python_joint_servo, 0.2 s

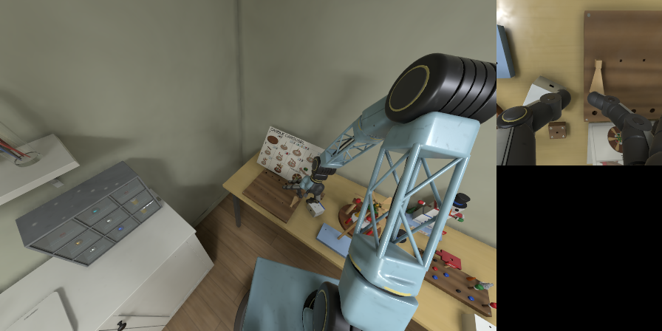R joints 7 36 11 123 -9 21 -53, 590 38 936, 0 6 -100, 45 89 5, 23, tips 0 -24 176, 30 125 157, 0 22 178, -30 122 159. Torso joints 609. Base. Camera 17 224 1760, 66 17 -73, 25 -97 0
arm.servo_j([0.125, 0.635, 0.195, 2.153, -0.156, 0.368, -0.923])
arm.gripper.move(0.023)
arm.move_thumb(0.000, -0.024, 0.176)
arm.move_index(0.030, 0.125, 0.157)
arm.move_middle(0.000, 0.022, 0.178)
arm.move_ring(-0.030, 0.122, 0.159)
torso.move(0.609)
base.move(0.000, 0.000, 0.000)

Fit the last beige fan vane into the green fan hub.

arm.servo_j([0.039, 0.715, 0.182, 2.137, -0.172, 0.304, -0.884])
arm.move_index(0.030, 0.124, 0.158)
arm.move_ring(-0.030, 0.125, 0.157)
